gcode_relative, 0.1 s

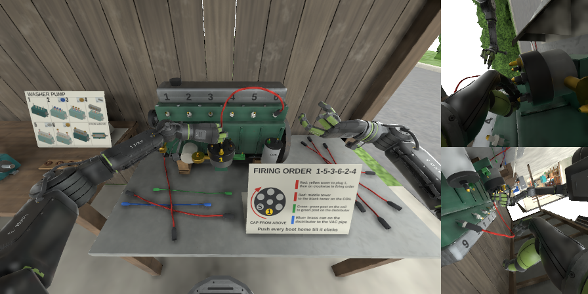R 550 -307 440, 73 55 40, -46 83 -31, 68, tips 15 5 124, 23 88 125, 6 89 125, -10 40 66, -21 39 59. L 618 -1 295, 74 -53 -40, 53 84 -14, 13, tips 11 -33 124, 22 -59 125, 4 -62 125, -10 -43 56, -22 -42 51. Base. Head 0 41. Camera 106 -1 675, 75 0 -66, 0 -100 0

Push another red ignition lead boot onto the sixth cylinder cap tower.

T1 G91 G1 X0.0 Y0.0 Z0.0 A0.0 B0.0 C0.0 S68.4
T2 G91 G1 X-0.5 Y0.3 Z-2.0 A-0.4 B0.2 C0.2 S0.0
T2 M100 (index) 0.2 1.0 -0.4
